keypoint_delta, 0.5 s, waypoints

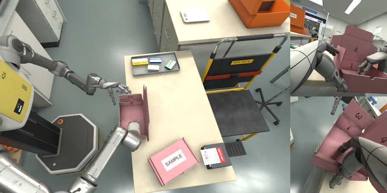R -71 946 262, 1 100 -7, 2 7 100, 104, tips 9 -10 133, 26 113 135, 7 110 135, -11 44 71. L -147 883 469, 52 43 -74, -83 45 -31, 104, tips 9 10 133, 25 -112 135, 7 -113 135, -11 -43 71. Base. Camera 1728, 0 88 48, 100 0 0

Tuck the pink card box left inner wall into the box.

R502518507494491489496507478t500499500i499501499m493519498r500500500 L572516483393467496423506421t500500500i501502501m500501500r500500500 B500500500
